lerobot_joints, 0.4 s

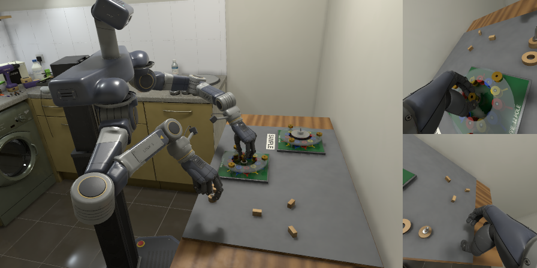R joints 86 74 -103 141 33 -91 84, 339 -287 120, 0 0 -100, 87 -50 0, 44, tips 14 18 124, 24 76 125, 6 77 125, -10 40 66, -21 39 59. L joints 31 71 -91 93 62 -53 15, 503 5 75, 0 0 -100, -65 76 0, 15, tips 15 -32 124, 24 -62 125, 6 -63 125, -10 -43 56, -22 -42 51. Torso joints 614. Base. Camera 345 -1016 707, -1 89 -45, 100 -2 -6
{"right_j1.pos": 86.5, "right_j2.pos": 74.2, "right_j3.pos": -102.6, "right_j4.pos": 141.3, "right_j5.pos": 33.3, "right_j6.pos": -91.1, "right_j7.pos": 83.7, "right_grip.pos": 45, "right_thumb_x.pos": 14.4, "right_thumb_y.pos": 17.7, "right_thumb_z.pos": 124.0, "right_index_x.pos": 23.7, "right_index_y.pos": 76.2, "right_index_z.pos": 125.2, "right_middle_x.pos": 5.8, "right_middle_y.pos": 76.5, "right_middle_z.pos": 125.1, "right_ring_x.pos": -9.6, "right_ring_y.pos": 39.9, "right_ring_z.pos": 65.9, "right_little_x.pos": -21.4, "right_little_y.pos": 38.8, "right_little_z.pos": 59.4, "left_j1.pos": 31.4, "left_j2.pos": 71.3, "left_j3.pos": -91.5, "left_j4.pos": 92.8, "left_j5.pos": 62.1, "left_j6.pos": -53.2, "left_j7.pos": 15.1, "left_grip.pos": 16, "left_thumb_x.pos": 15.5, "left_thumb_y.pos": -32.1, "left_thumb_z.pos": 124.1, "left_index_x.pos": 23.9, "left_index_y.pos": -62.5, "left_index_z.pos": 124.8, "left_middle_x.pos": 5.9, "left_middle_y.pos": -62.6, "left_middle_z.pos": 125.2, "left_ring_x.pos": -10.2, "left_ring_y.pos": -42.6, "left_ring_z.pos": 55.8, "left_little_x.pos": -22.5, "left_little_y.pos": -42.0, "left_little_z.pos": 50.7, "t1.pos": 614.2, "forward.pos": 0.0, "left.pos": 0.0, "turn_left.pos": 0.0}

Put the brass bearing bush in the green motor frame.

{"right_j1.pos": 70.2, "right_j2.pos": 69.0, "right_j3.pos": -107.4, "right_j4.pos": 140.8, "right_j5.pos": 23.7, "right_j6.pos": -98.5, "right_j7.pos": 91.0, "right_grip.pos": 34, "right_thumb_x.pos": 15.4, "right_thumb_y.pos": 22.7, "right_thumb_z.pos": 124.0, "right_index_x.pos": 23.7, "right_index_y.pos": 69.3, "right_index_z.pos": 125.2, "right_middle_x.pos": 6.3, "right_middle_y.pos": 69.7, "right_middle_z.pos": 125.1, "right_ring_x.pos": -9.6, "right_ring_y.pos": 39.9, "right_ring_z.pos": 65.8, "right_little_x.pos": -20.9, "right_little_y.pos": 38.8, "right_little_z.pos": 59.1, "left_j1.pos": 31.7, "left_j2.pos": 70.5, "left_j3.pos": -92.0, "left_j4.pos": 92.8, "left_j5.pos": 60.6, "left_j6.pos": -52.1, "left_j7.pos": 15.2, "left_grip.pos": 1, "left_thumb_x.pos": 16.4, "left_thumb_y.pos": -46.7, "left_thumb_z.pos": 119.3, "left_index_x.pos": 22.9, "left_index_y.pos": -56.5, "left_index_z.pos": 122.9, "left_middle_x.pos": 5.5, "left_middle_y.pos": -54.1, "left_middle_z.pos": 122.1, "left_ring_x.pos": -10.6, "left_ring_y.pos": -42.1, "left_ring_z.pos": 56.3, "left_little_x.pos": -22.2, "left_little_y.pos": -42.0, "left_little_z.pos": 50.7, "t1.pos": 613.9, "forward.pos": 0.0, "left.pos": 0.0, "turn_left.pos": 0.0}
